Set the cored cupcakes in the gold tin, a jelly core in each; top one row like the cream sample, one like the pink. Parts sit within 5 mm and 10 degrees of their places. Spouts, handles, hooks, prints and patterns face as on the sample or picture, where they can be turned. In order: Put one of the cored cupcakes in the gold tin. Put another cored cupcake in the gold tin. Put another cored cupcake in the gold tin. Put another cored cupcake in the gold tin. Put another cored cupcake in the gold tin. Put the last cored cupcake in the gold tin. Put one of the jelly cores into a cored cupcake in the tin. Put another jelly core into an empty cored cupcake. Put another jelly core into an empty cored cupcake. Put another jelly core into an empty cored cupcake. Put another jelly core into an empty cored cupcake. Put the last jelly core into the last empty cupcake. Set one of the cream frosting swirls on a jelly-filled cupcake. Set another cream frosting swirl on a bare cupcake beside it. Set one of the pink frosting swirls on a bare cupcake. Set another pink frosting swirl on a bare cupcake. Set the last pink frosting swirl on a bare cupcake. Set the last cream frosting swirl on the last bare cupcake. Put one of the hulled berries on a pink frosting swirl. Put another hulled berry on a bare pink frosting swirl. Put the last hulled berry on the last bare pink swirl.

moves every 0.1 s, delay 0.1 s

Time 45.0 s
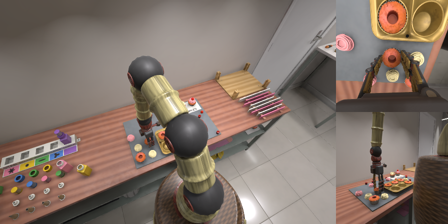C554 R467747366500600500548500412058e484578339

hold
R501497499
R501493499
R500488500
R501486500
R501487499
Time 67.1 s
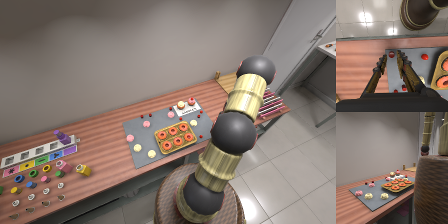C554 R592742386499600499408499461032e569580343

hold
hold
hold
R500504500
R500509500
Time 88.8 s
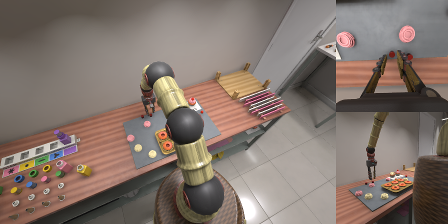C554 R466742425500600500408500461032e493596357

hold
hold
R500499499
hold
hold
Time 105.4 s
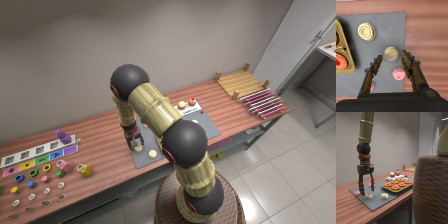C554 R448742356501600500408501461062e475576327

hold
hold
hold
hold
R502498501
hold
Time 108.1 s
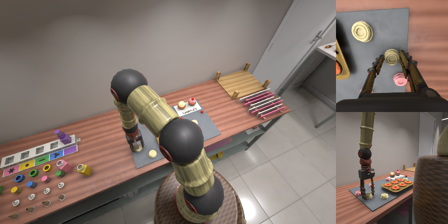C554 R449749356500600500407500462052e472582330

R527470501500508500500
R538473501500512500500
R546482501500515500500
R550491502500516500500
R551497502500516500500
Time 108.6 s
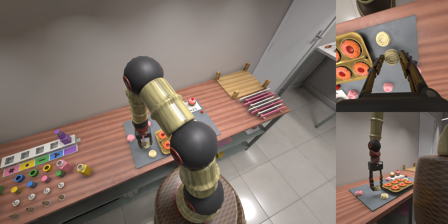C554 R466738357499600501402500482052e484570328

R551500501499516499500
R551499501499516499500
R549499501500516499500
R545499501501515499500
R533499499500511499500
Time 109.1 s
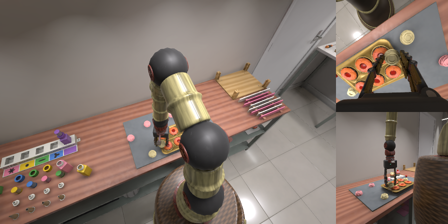C554 R492738358499600500401499512052e501567333

R520499500500506500500
R509499500
R503499500500501499500
hold
hold
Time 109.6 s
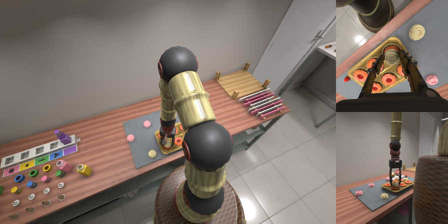C554 R500738358500600500402500520052e507567335

R500502499
R500505498
R500505498
R500503499500500500510
hold
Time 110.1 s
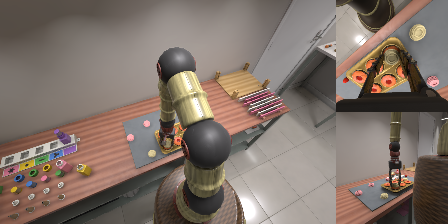C554 R499740358500600500402500520052e507569336

hold
hold
hold
hold
hold
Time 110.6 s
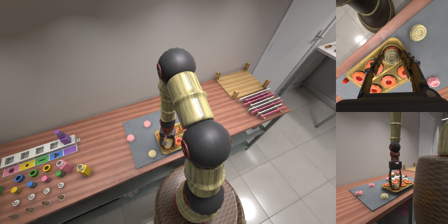C554 R499740358500600500402500520062e507569336

hold
hold
hold
R500499498
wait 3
R500492499
R500485499
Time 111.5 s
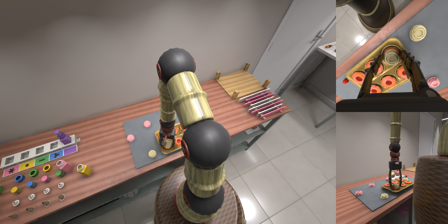C554 R499740357500600500402500520062e506569336

R500479499
R498478497500502500500
R488484494500510500500
R478493488500518500500
R468500483500525500500
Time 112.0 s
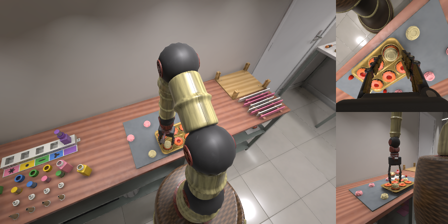C554 R497732357500600500404500526062e506562330

R461505481500530500500
R460515480500532500500
R463523481500530501500
R473522485500523501500
R483515491500515501500
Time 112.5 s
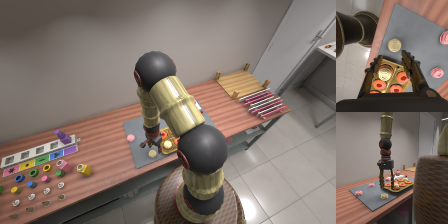C554 R478738348501600500430500571062e491567327

R493507495500508501500
hold
R502499499
hold
hold
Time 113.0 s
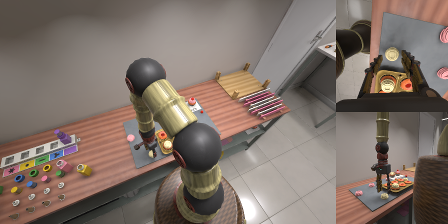C554 R473742345500600500441500580062e486571327

hold
R501499500
hold
hold
R502506501
R502514502
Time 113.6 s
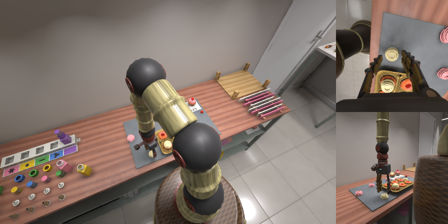C554 R473742345500600500441500580062e486571327

R502516501
R501514501
R501510499
R501505499
R501501499
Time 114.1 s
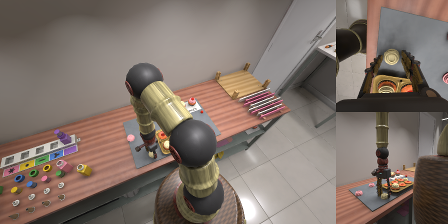C554 R473750345500600500441500580062e484578331

hold
R501499500
R501499500500500500489e494500511
Re494500511
hold
hold
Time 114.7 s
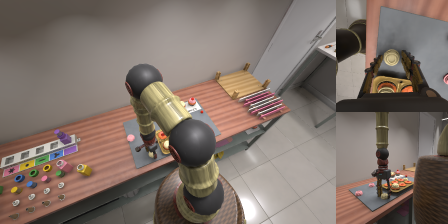C554 R473751346500600500441500580062e483579331

hold
hold
hold
hold
hold
hold
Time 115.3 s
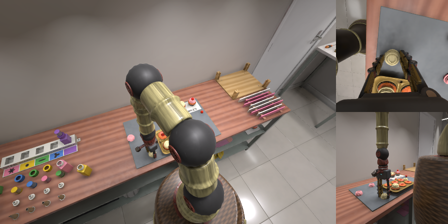C554 R473751346500600500441500580052e483579331

R502493500500499500500
R504485500500497500500
R509474503500490500500
R514466506500483500500
R520463509500476501500
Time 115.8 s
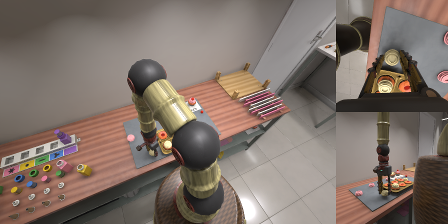C554 R476743346500600500432500574052e487573329

R525467510500470500500
R526476511500468500500
R526485511499468499500
R525493512500467499500
R526497512500467499500
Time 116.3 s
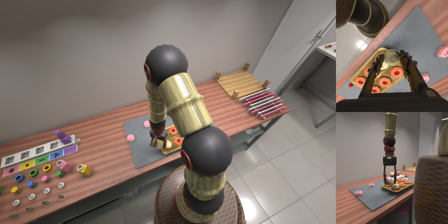C554 R488730353499600500404499527052e499561327

R526499510500467499500
R526498510500467500500
R526499510500467500500
R526499511501467500500
R525499511501467499500
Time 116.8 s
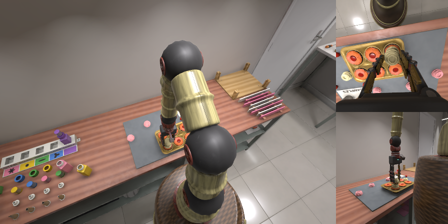C554 R501730358499600500406499466052e509561330

R525498511501468499500
R525499510500468499500
R524501510500468499500
R522507509500471500500
R518513507501476500500
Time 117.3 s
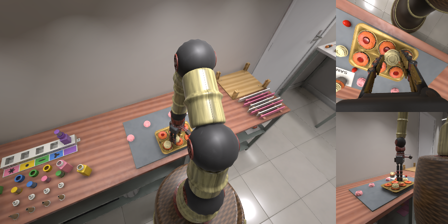C554 R515731365500600500441500419052e518562334

R511516504501485499500
R505513501500493499500
R501506499500497500500
R500500498501499500500
hold
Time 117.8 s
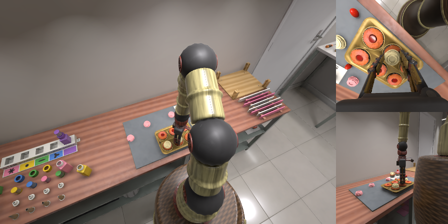C554 R519738366500600500459499409052e522568339

hold
hold
R500499500
R500501499500502500500
R500504498500504500500
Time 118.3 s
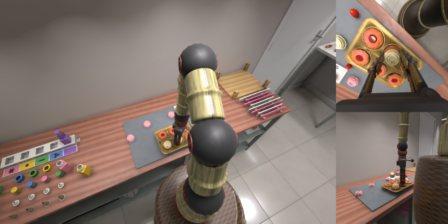C554 R519738367500600500458500409052e522568339

R500505498500505500500
R500503499
R500501499500501500510
hold
hold
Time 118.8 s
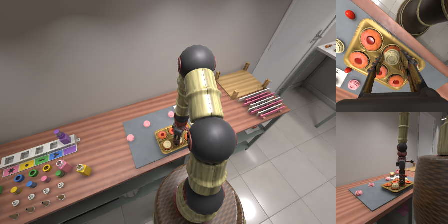C554 R519741366500600500453500412052e522570341

hold
hold
hold
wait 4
R499498497
hold
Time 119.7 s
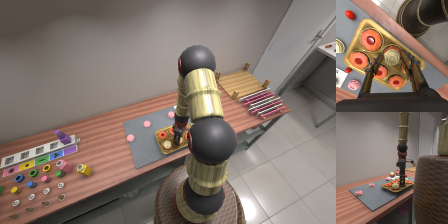C554 R519741366500600500453500412062e522570341

hold
hold
R500493499
R499486499
R493479503500503500500
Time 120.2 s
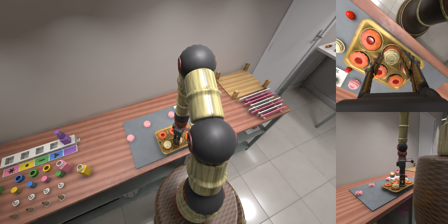C554 R519739366500600500453500412062e521569340

R486477507500506500500
R474483516500510500500
R464492522500514500500
R459497527500516500500
R457499527500517500500
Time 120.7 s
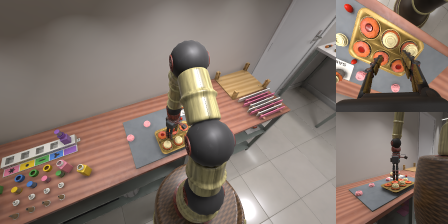C554 R506731375500600500438500421062e515564337

R457499527500517501500
R458498526500517501500
R458497527501518501500
R457498527501518501500
R457502527501517501500
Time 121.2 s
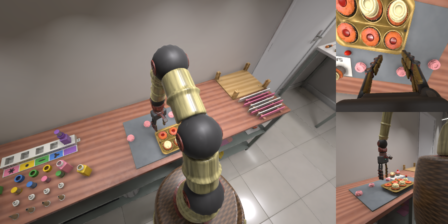C554 R483731389501600500416500445062e502570341

R459507526500516501500
R462515525500515501500
R466521522501514501500
R475520516501511500500
R484514509501507501500
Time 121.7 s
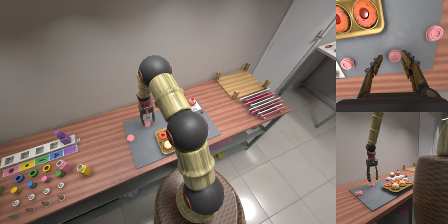C554 R463739403501600500404501471062e490583347

R493506504501503501500
hold
hold
hold
hold
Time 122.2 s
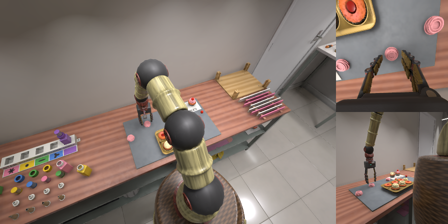C554 R460742405500600500403500475062e487587349

hold
R501499500
hold
R501498500
hold
hold
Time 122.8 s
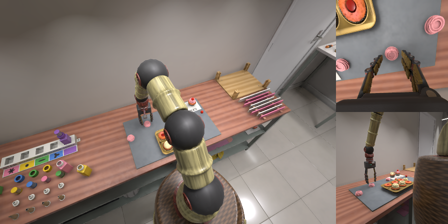C554 R460742405500600500403500475062e488588349

hold
R501506498
R501513498
R501517498
R500514500
R501510499
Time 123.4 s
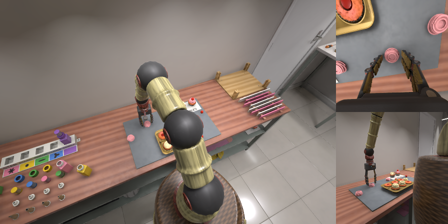C554 R460747405500600500403500475062e487591351

R501505499
hold
hold
R500498499500500500490
R500499499
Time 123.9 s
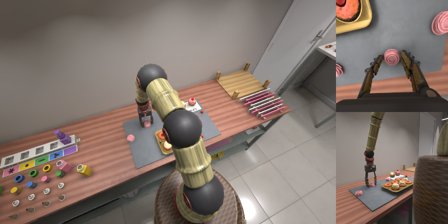C554 R460751405500600500403500475062e486594352

hold
hold
hold
hold
hold
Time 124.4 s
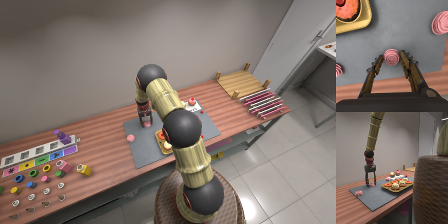C554 R460751405500600500403500475052e486594352

hold
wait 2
Re497500506
R501498498
hold
hold
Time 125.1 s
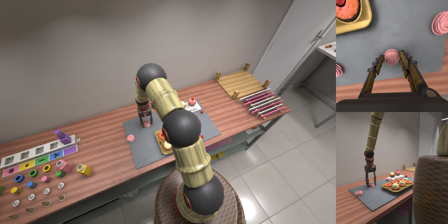C554 R460751405500600500403500475052e486594352

hold
R501492499
R504484496
R511474490500498500500
R520469482500496500500
R529471475500494500500
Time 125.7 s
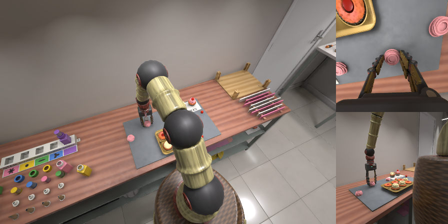C554 R462745402500600500403500474052e488588350

R535479469500493500500
R537489467500493500500
R538495466499492500500
R537499467499492499500
R534499471499493499500
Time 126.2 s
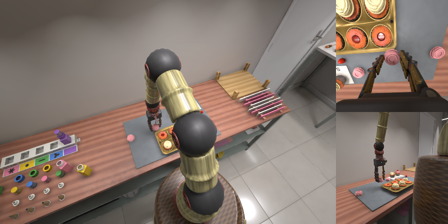C554 R480736388499600501408500462052e498573343

R525502477500495500500
R515503486500497500500
R507503492
hold
hold
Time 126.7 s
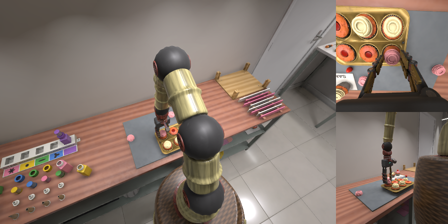C554 R491738378499600500411500454052e503571341

hold
hold
R501501499
R501505500
R500505500
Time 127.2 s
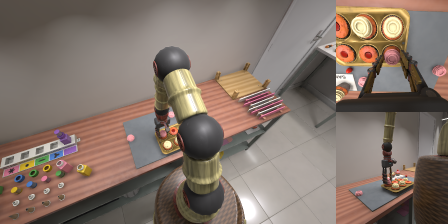C554 R491739378500600500411500455052e503571342

R500502500500500500510
R500500499
hold
hold
hold
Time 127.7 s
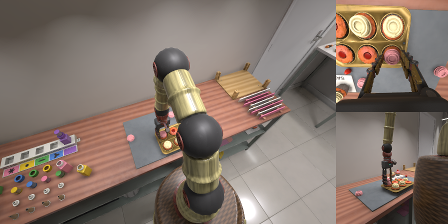C554 R491740378500600500411500455059e503573343

hold
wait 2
R501492499
R500484499
R498478499
R495477498500501500500
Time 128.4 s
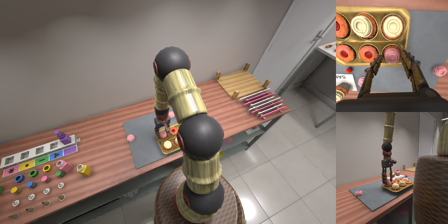C554 R491737378500600500411500455062e504571341

R483484498500504500500
R469493497500506500500
R455499497500509500500
R447499497500511500500
R444498496500511500500
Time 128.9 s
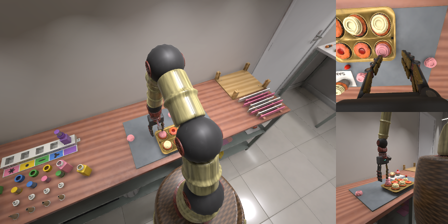C554 R478731377500600500407500463062e497567337

R444498495500511500500
R445500495500511501500
R446504496500511501500
R450513497500511501500
R455522498500510501500
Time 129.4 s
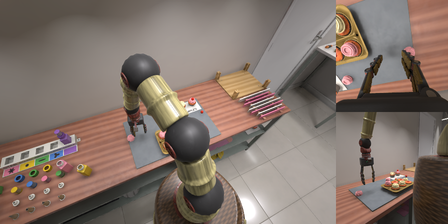C554 R449732376501600500401501483062e480572333

R466522498500507502500
R478516499500504502500
R491507499
R499501499500501501500
hold
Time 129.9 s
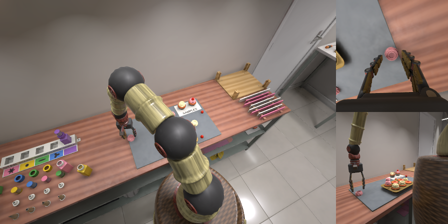C554 R433742374501600500400501494062e470583333

hold
hold
hold
R502499501
hold
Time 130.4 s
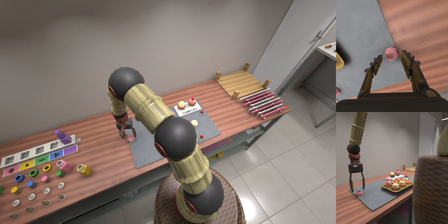C554 R432742375500600500400500495062e469583333

hold
hold
R502506500
R502513500
R502516500
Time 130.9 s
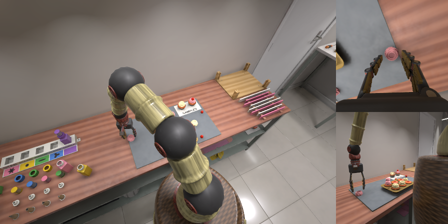C554 R432743375500600500400500495062e469584334

R500513501
R501510500
R502506500
hold
hold
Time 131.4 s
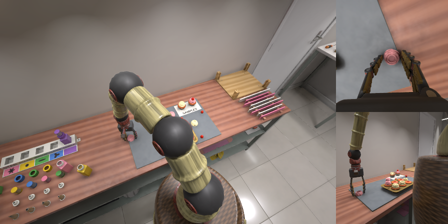C554 R433750375500600500400500495062e467590336

R501498499500500501489
hold
hold
Re494503504
R501498500
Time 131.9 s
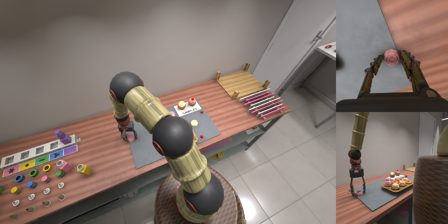C554 R433751375500600500400500495062e467590336

hold
hold
hold
hold
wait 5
R503492500500499500500
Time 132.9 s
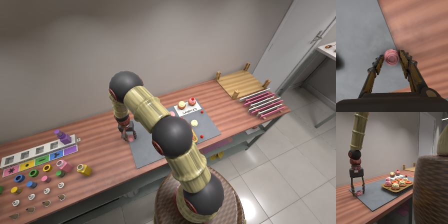C554 R433751375500600500400500495052e467590336

R506484500500497500500
R514473502500490500500
R524466502500483500500
R533463504500476500500
R540466505500471500500
